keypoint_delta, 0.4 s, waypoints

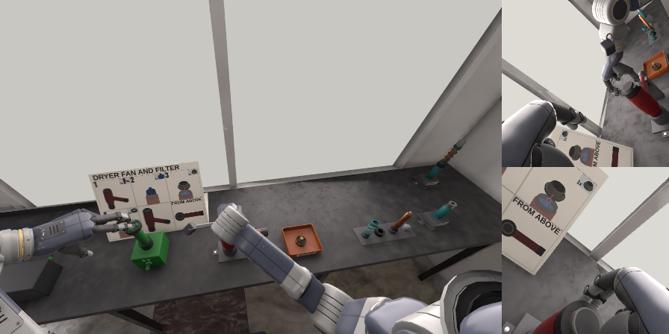R -84 619 344, -1 100 0, -17 0 98, 52, tips 15 15 124, 23 82 126, 6 81 125, -10 43 56, -22 42 51. L -361 475 232, 17 93 33, -78 33 -53, 96, tips 15 12 123, 24 -105 125, 6 -106 125, -10 -41 66, -21 -39 60. Base. Camera 812, 0 69 72, 100 0 0

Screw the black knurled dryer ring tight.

R497501500454499528552499475t502525495i498487499m501488497r500500500l500500500 L500500500t500500500i500499500m500500500l500500500 B500500500
